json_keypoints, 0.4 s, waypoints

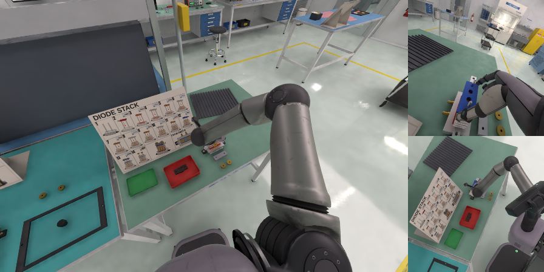R 525 -214 105, 48 -4 -88, -6 -100 1, 47, tips 12 -3 105, 12 77 105, 5 38 53, -8 35 47. Base. Head -18 52. Camera 123 -25 674, 58 -19 -79, -31 -95 0
{"arm": {"points": [467.5, -209.8, 210.2, 526.6, -180.9, 104.3, 522.6, -248.0, 105.2], "thumb": [12.2, -2.6, 104.8], "index": [12.1, 76.9, 105.5], "middle": [5.3, 37.6, 52.5], "ring": [-8.4, 35.1, 47.2]}, "base": [0.0, 0.0, 0.000], "head": [-0.315, 0.908]}

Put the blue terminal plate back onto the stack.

{"arm": {"points": [468.0, -209.5, 209.2, 527.0, -179.2, 103.2, 522.5, -249.6, 104.0], "thumb": [12.4, -5.5, 104.6], "index": [12.1, 79.8, 105.4], "middle": [5.3, 37.6, 52.4], "ring": [-8.4, 35.1, 47.1]}, "base": [-0.1, 0.0, 0.000], "head": [-0.314, 0.905]}
